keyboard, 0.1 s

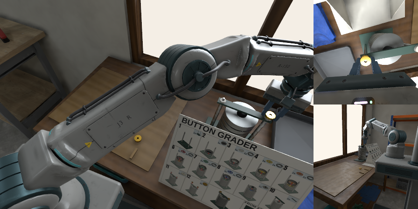R 397 508 368, 0 100 0, -82 0 57, 30. Base. Camera 753, 1 78 63, 100 -2 0

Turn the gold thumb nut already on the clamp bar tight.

> e1 x30
